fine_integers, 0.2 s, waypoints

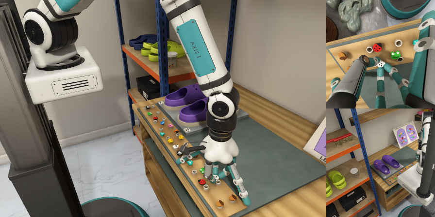R 404 -385 32, 0 0 -100, 92 38 0, 16, tips 0 -16 148, 113 -37 129, 9 13 148, -9 13 147, -113 -36 129. Base. Camera 84 -767 541, 34 80 -49, 91 -41 -5
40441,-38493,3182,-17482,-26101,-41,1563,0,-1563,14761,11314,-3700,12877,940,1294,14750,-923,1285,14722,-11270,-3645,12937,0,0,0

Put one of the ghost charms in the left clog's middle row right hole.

40458,-38460,3200,-17481,-26098,-42,0,0,-1025,14467,10914,-3550,13277,618,895,14465,-857,1184,14538,-10970,-3545,13237,-5,-14,-3
